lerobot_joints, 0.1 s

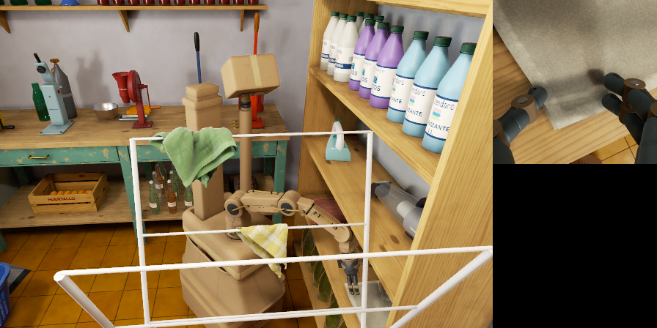R joints -21 63 51 -17 55 68, 524 175 473, 31 9 -95, 49 -87 8, 44, tips 0 -30 122, 10 29 123, -10 29 123. Torso joints 31. Camera 903 -681 1453, -66 57 -48, 65 76 0
{"j1.pos": -21.4, "j2.pos": 63.0, "j3.pos": 51.3, "j4.pos": -17.1, "j5.pos": 54.7, "j6.pos": 67.9, "grip.pos": 42, "thumb_x.pos": 0.0, "thumb_y.pos": -29.8, "thumb_z.pos": 122.3, "index_x.pos": 9.7, "index_y.pos": 28.6, "index_z.pos": 123.2, "middle_x.pos": -9.7, "middle_y.pos": 28.6, "middle_z.pos": 123.2, "t1.pos": 30.6}

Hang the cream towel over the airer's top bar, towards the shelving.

{"j1.pos": -21.2, "j2.pos": 65.7, "j3.pos": 46.7, "j4.pos": -17.8, "j5.pos": 59.3, "j6.pos": 66.1, "grip.pos": 42, "thumb_x.pos": 0.0, "thumb_y.pos": -30.3, "thumb_z.pos": 122.3, "index_x.pos": 9.7, "index_y.pos": 29.0, "index_z.pos": 123.2, "middle_x.pos": -9.7, "middle_y.pos": 28.9, "middle_z.pos": 123.3, "t1.pos": 30.6}
